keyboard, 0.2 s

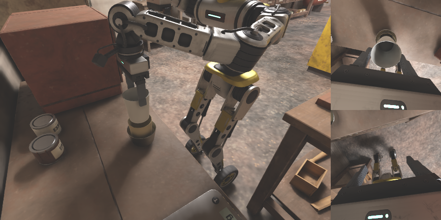R -30 198 790, 0 100 0, -49 0 87, 110. L -95 297 453, -1 100 -1, -49 0 87, 76. Camera 484, -2 62 79, 100 3 0

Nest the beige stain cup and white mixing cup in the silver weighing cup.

L> a1 f17 w1 x3
